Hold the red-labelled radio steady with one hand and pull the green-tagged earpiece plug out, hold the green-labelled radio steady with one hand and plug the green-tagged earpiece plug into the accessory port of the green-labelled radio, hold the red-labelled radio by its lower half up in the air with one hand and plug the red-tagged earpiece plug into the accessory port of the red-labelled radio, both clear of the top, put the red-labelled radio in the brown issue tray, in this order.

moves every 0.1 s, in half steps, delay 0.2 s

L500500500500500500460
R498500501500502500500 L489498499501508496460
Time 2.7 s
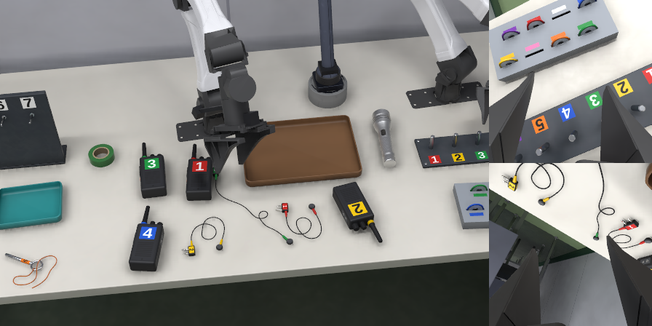C545 R477819562510582444561539569075 L630819589489573432415528544075

R496502501501504498500 L477496498501520487468
R494502502501506496500 L457494496502534477500
R492502502503508495500 L438492495503548468500
R492504502503512495500 L424490495502560464500
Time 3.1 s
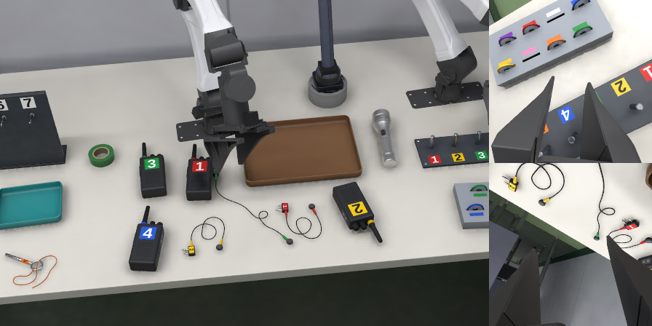C545 R476819562510582444563538567075 L624818588486574434426536556034

R490504503504514493500 L418490496502566462500
R489504505504514493500 L416490497500568463500
R487506506504516491500 L413492495500570463500
R487506506506518490500 L415492493496570466500
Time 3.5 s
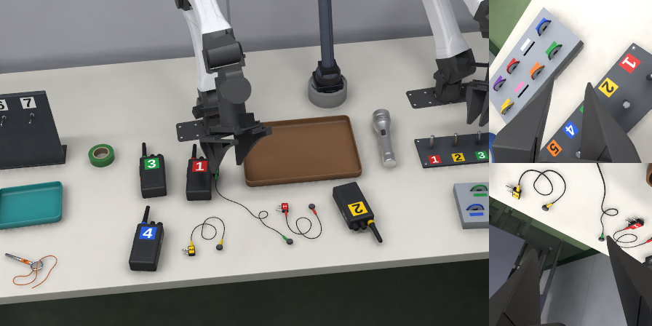C545 R474820563508583445570535562075 L609816587478578442466550580034

R485508506506520490500 L415492493495572466500
R486508508506520490500 L417490492493572469500
R483508507505522488500 L417488492491574469500
R484508509507522488500 L417488494490574472500
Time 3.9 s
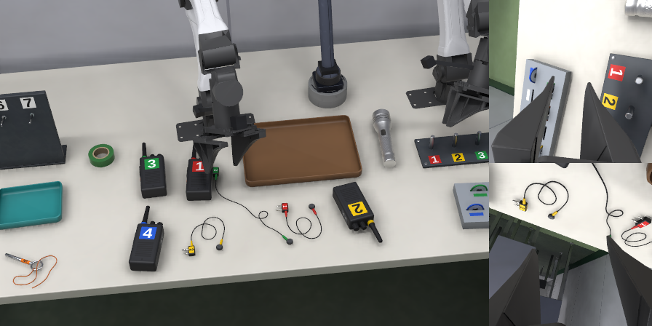C545 R472821563507584446578529555075 L595814586471581449509555583034

R484508509507522488500 L417490494489572474500
R484508509506522490500 L417490494485572477500
R485506506506522490500 L415492495483574478500
R485508506505522488500 L416492497481574478500
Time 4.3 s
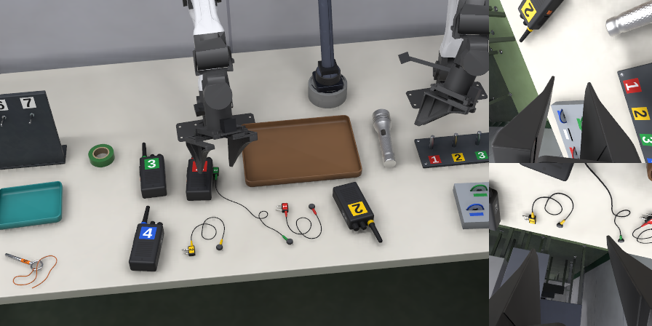C545 R468822564505585447588522542075 L577811585461583460559556558034

R486510508505522488500 L415492495480574481500
R484510509505522488500 L417490494479574483500
R484508509506522490500 L417492494477574486500
R486508508506522490500 L415492495476574488500
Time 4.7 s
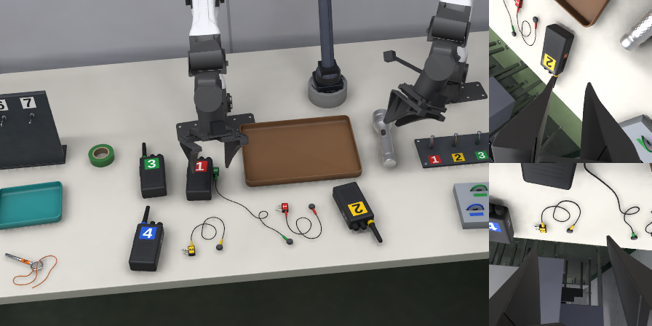C545 R465823565503586449594515530075 L561809583453583469583553515034

R486510508505522488500 L413492495474574489500
R485512506505522488500 L413490495471574492500
R483514507505522488500 L412490496469574494500
R485514504504522491500 L411490494470574496500
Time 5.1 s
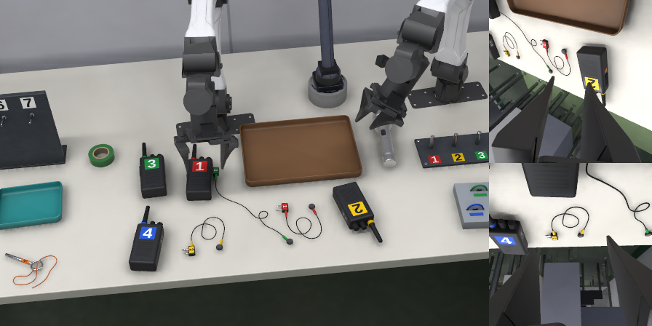C545 R462825567501587451598508517075 L545808582446581478582546466034

R487516504504520491500 L413490494468572497500
R488518503502518491500 L415488493466572499500
R490522503502516491500 L415486493465570502500
R492524500500514494500 L415486495464570504500
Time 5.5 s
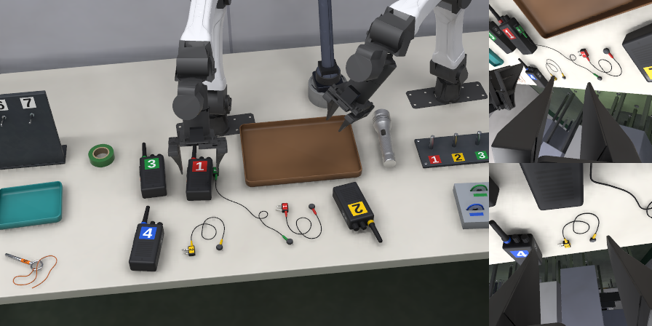C545 R459828567500588452600503506075 L531805581439578486561534429034

R496524499500510494500 L416490497460570505500
R500522500 L420492498460566507500
R502518499 L425492498463560508500
R501514498 L435494498469550507500
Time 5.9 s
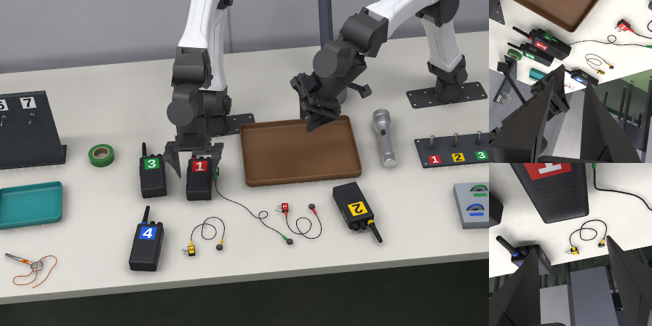C545 R458832568500588453600500499075 L515803579432573495522514403034

R501510498 L449496498474540505500
R501508498 L469498500485526504500
hold
hold
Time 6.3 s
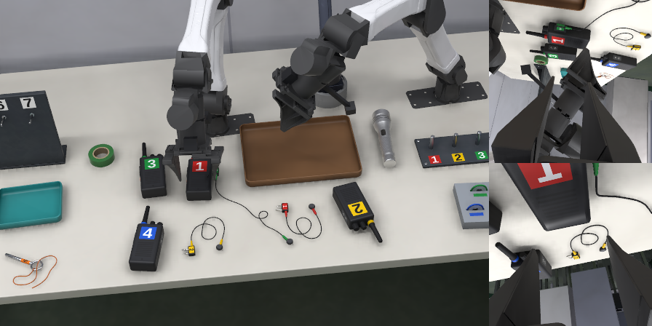C545 R458834568500588453600500499075 L505802579428570501495496400034

R503500497 L498502501500502500500
hold
R500512500
R499528502500500500500
R499540504501498502500
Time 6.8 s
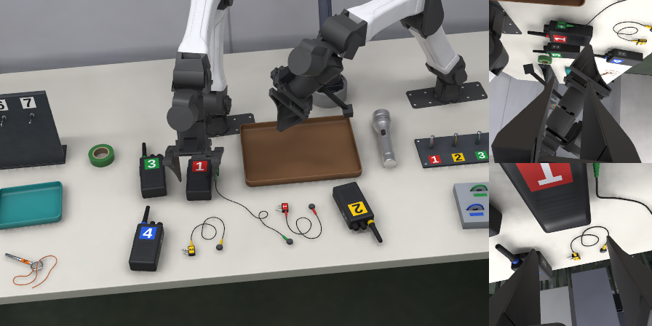C545 R458835568500588453600500499075 L505802579428570501494496400034

R499544504
R497540503
R499536502498498501500
R499526502
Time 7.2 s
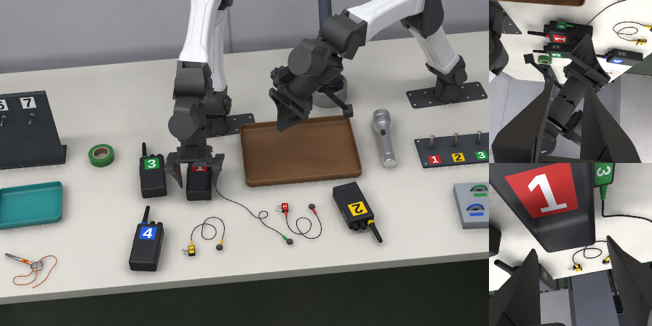C545 R458842569499589454600500499075 L505802579428570501494496400034

hold
R500504500500498500500
hold
R501500498500498500460
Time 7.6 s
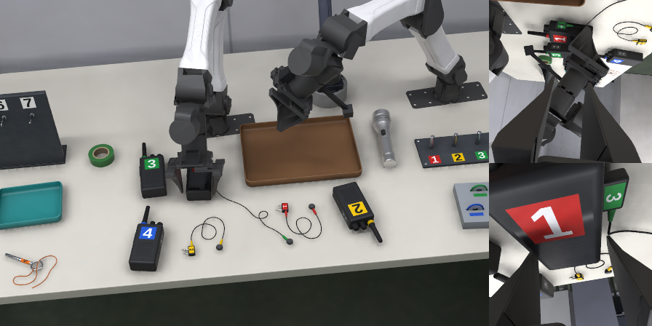C545 R457846570499588453600501500075 L505802579428570501494496400034

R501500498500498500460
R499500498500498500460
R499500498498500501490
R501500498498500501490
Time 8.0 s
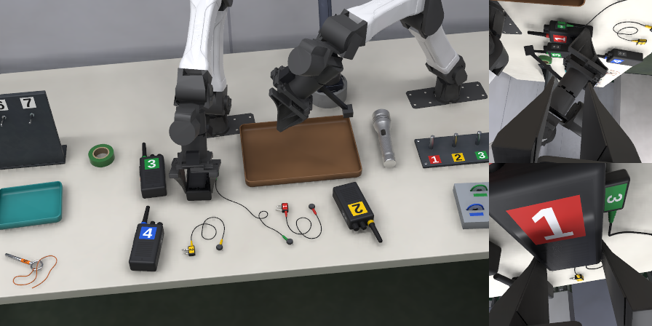C545 R457846570500589454600501500057 L505802579428570501494496400034

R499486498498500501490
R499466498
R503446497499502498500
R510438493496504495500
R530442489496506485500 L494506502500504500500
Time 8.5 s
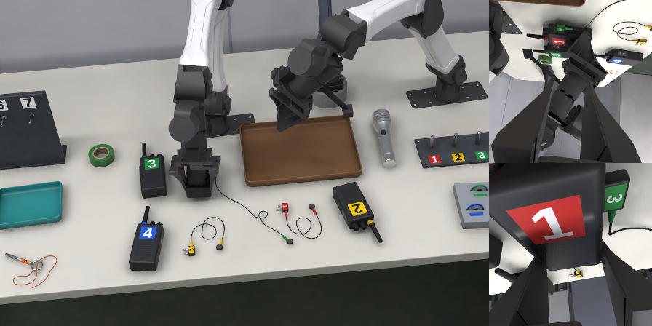C545 R458839570500589454600500500059 L505802579428570501494496400034

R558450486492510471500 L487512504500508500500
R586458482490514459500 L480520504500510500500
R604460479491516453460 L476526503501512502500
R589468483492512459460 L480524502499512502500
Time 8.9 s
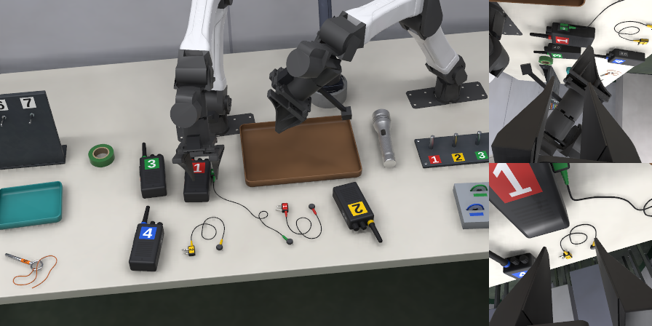C545 R469831566513585448598481493047 L502804579428570504490496401034

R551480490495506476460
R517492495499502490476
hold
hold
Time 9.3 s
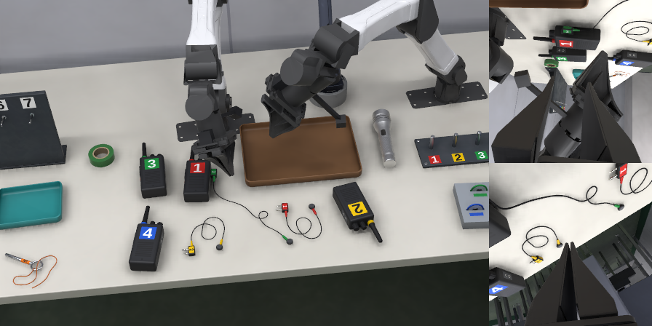C545 R478828565523581446594467490000 L501806579428569506486495401034

R500500500500500500500 L500500500500500500500
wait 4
R476508503501496512540
R449518504505492524540
R418528505507488538540
R404534505508486543540
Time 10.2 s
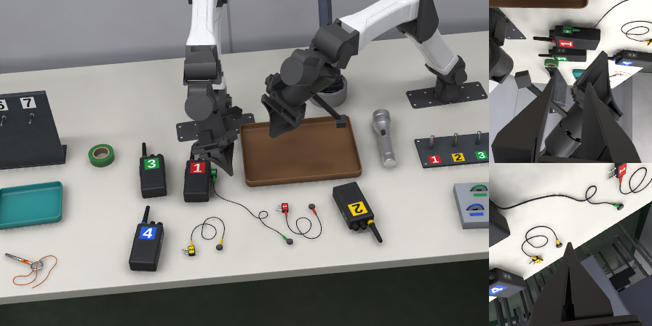C545 R475828565520582447595471491015 L501806579428569506486495401034

R410532505510488541531
R432524503509490531500
R461514501505494517500
hold
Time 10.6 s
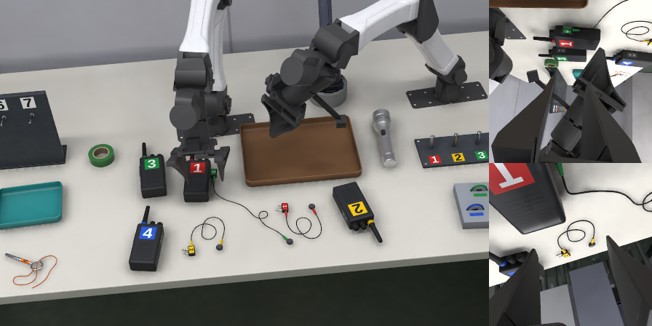C545 R460834566502588452600496498075 L501806579428569506486495401034

hold
hold
R497518503
R496536507498500501500
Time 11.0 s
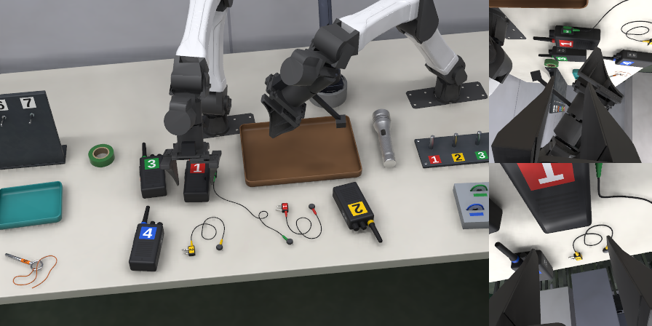C545 R456835566499589454600501500075 L501806579428569506486495401034

R498544509
R500538506
R499534504499500502500
R497530505
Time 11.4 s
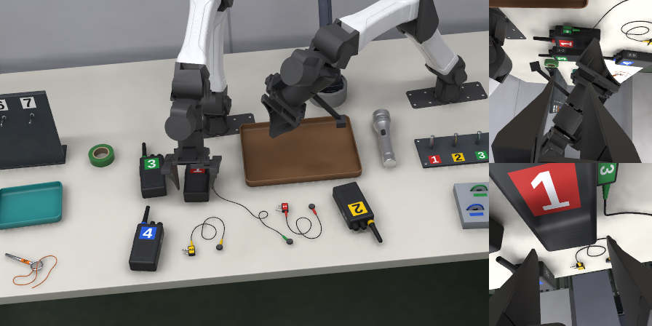C545 R456843568499588453600501499075 L501806579428569506486495401034

R497520503
hold
hold
hold
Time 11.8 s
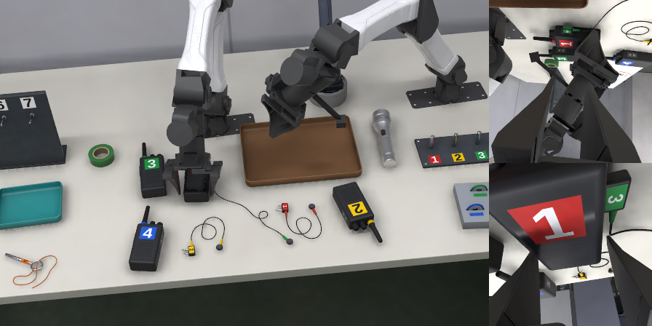C545 R456846568498588453600502499075 L501806579428569506486495401034

R498502499500500500460
R498502499500500500460
R499500498498498501460
R499500498498498501490
R499500498498498501490
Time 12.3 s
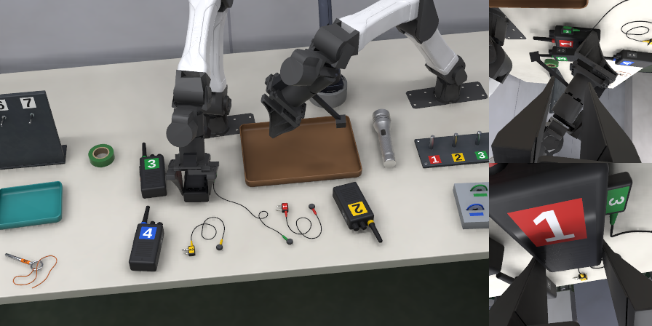C545 R456846568498588453600501499057 L501806579428569506486495401034

R499500498500498500490
R499496498
R499480498
R499462498498500501500
R503446495
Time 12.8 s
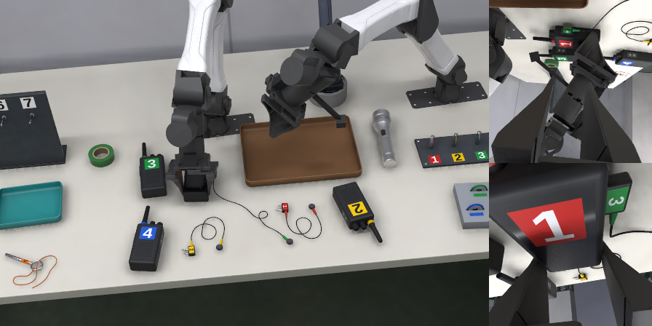C545 R456845569498589454600501499057 L501806579428569506486495401034

R510442493497502497500 L498502499
R529448484497510488500 L491508492502504506500
R549454476495516481500 L485516483505506511500
R570460468494520473500 L479522477507508517500
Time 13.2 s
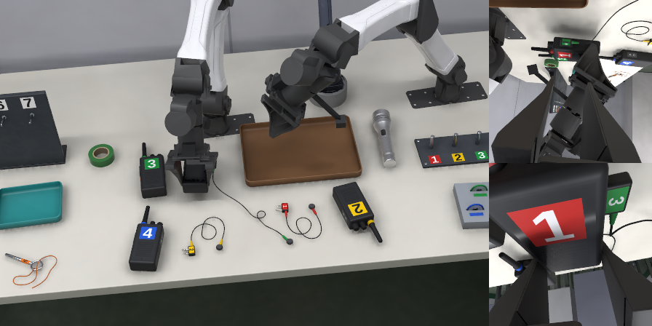C545 R459835567500588453600497495057 L500807578427568508485495401034

R581466464495522468500 L475526470510510520500
R574472467496520470500 L478524473507510519500
R555478474498516478500 L482520480506508515500
R532486482496508487500 L490510488503504510500
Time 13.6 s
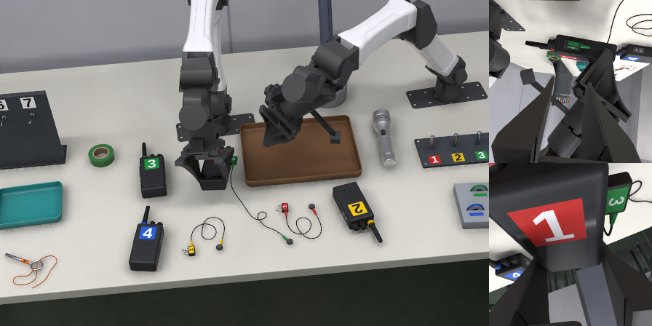C545 R471830562508586450597481484057 L496811574421560515481499402034

hold
R506494492497502497500
L498502499
hold
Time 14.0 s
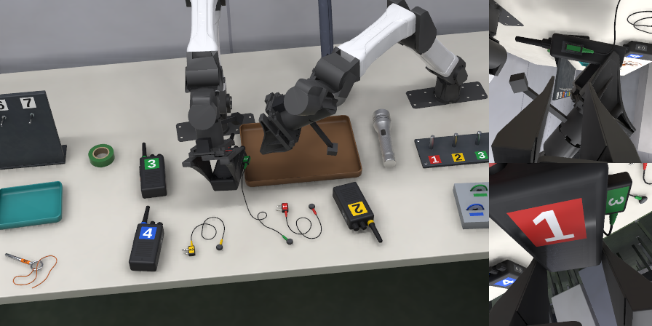C545 R474829560511586450595477481057 L495812573419556516480499402034

hold
L488518503
L479536506502500501500
L474544505
L474538505502500501500
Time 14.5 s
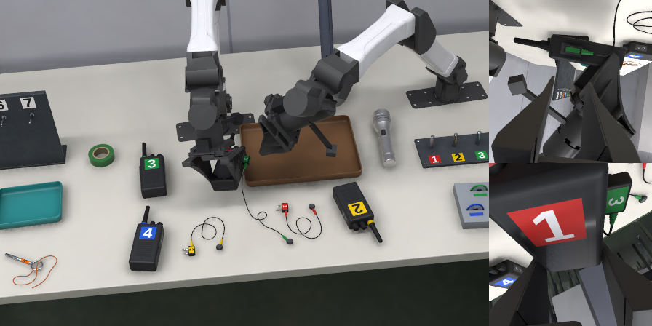C545 R474829560511586450595477481057 L493815573419556517479499402034

L474532503
L476528503502498499500
L476526503
L478522504
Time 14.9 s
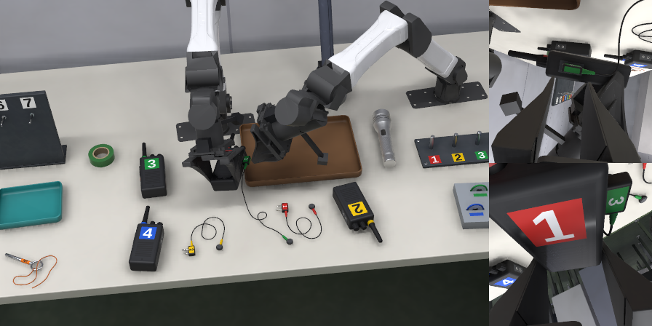C545 R474829560511586450595477481057 L488821574419556518480501402034

L484514502
hold
hold
hold
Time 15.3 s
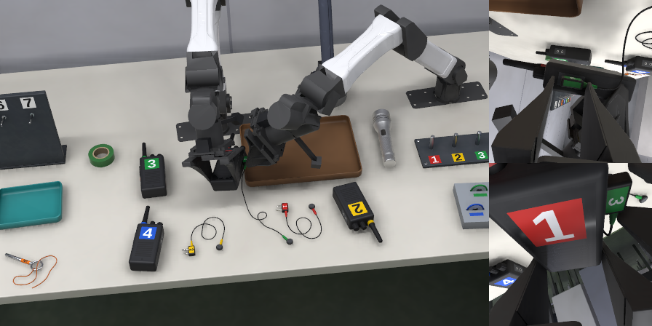C545 R474829560510586450595477481057 L486823575419556517480501402034

L498504499500500500466
hold
hold
hold
hold
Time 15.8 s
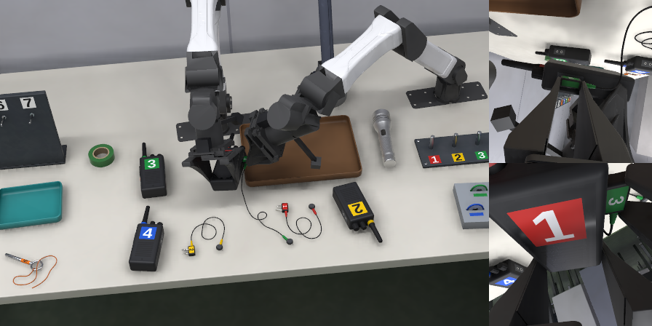C545 R474829561510586450595478481057 L486823575419556517480501402022

hold
R496498495499500502500 L503504495499498498500
R480502497499498511500 L511506487501494496500
R463506502502498522500 L521510479500492492500
R448510508503496532500 L530510473499488488500
R432512515506494542500 L540514466496482485500
R417514522511492553500 L549518459487470483500
R408516528514490558500 L555520459494474479500
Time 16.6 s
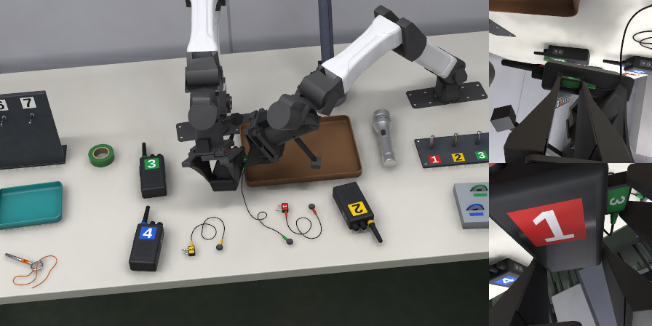C545 R472829560507586449596480480057 L487823572419556514482500402022

R419514531516492549500 L548518465512496478500
R453504518508494529500 L527508486517508485500
R470502511505496519500 L520508490496490493500
R481500507 L520508488480476495500
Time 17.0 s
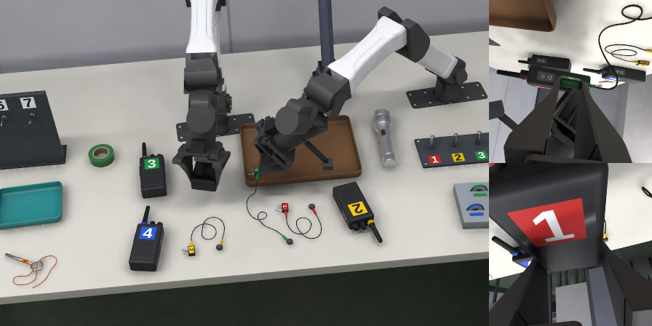C545 R460831564485588455598509484057 L494825567424564512488503401022

R488500503 L512504490481480499500
hold
hold
hold
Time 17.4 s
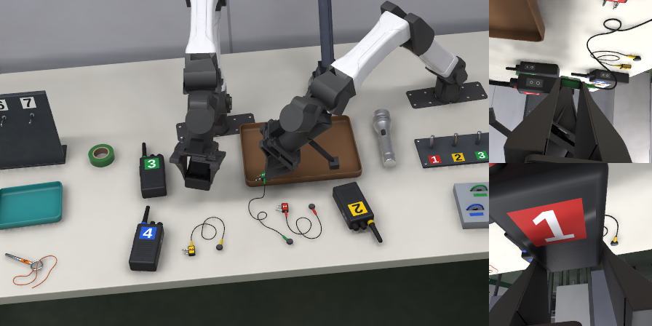C545 R458831565483588456598511485057 L496827565424565498498494400022

R499502502500490500500
R502504508501478498500
R507504510502462493500
R510506512499452490500
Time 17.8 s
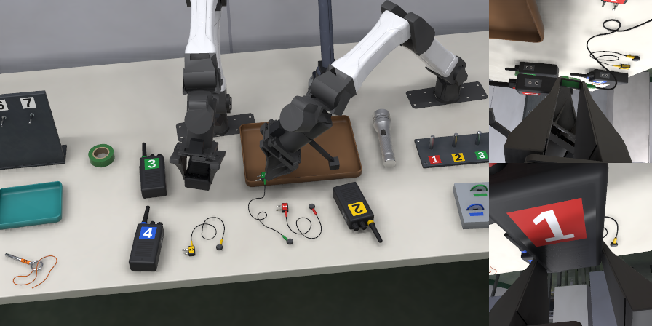C545 R458832566486589456599511491057 L496827566425566498498494400022

R513510515497446488500
R513518515494446487500
R509532510495460489500
R505546503494474493500
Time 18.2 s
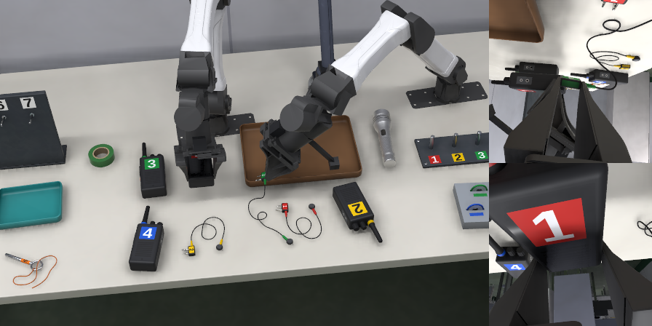C545 R461835569510589455596502526057 L496827566425566498498494400022

R504546499495486497500
R503538497
R501528496
R500522494
